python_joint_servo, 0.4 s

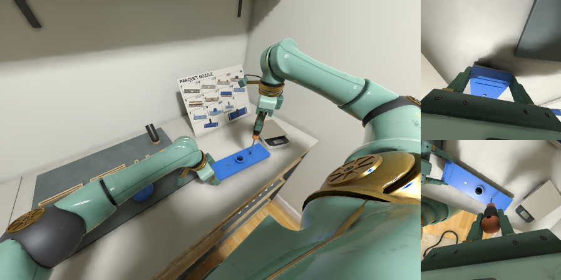R joints 28 83 -3 120 142 -135 -133, 372 -430 210, 1 1 -100, 57 -82 0, 31. L joints 79 -16 -93 66 98 -70 1, 400 -241 28, -7 -43 -90, 99 -15 0, 79. Torso joints 282. Base. Head -37 44. Camera 153 -49 521, 57 -43 -70, -60 -80 0
right.servo_j([0.487, 1.447, -0.044, 2.097, 2.481, -2.353, -2.322])
right.gripper.move(0.031)
left.servo_j([1.371, -0.276, -1.626, 1.147, 1.702, -1.223, 0.025])
left.gripper.move(0.079)
torso.move(0.282)
base.move(0.000, 0.000, 0.000)
head.move(-0.642, 0.771)

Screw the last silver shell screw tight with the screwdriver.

right.servo_j([0.592, 1.514, -0.204, 2.099, 2.413, -2.224, -1.630])
right.gripper.move(0.022)
left.servo_j([1.369, -0.281, -1.627, 1.138, 1.703, -1.224, 0.020])
left.gripper.move(0.069)
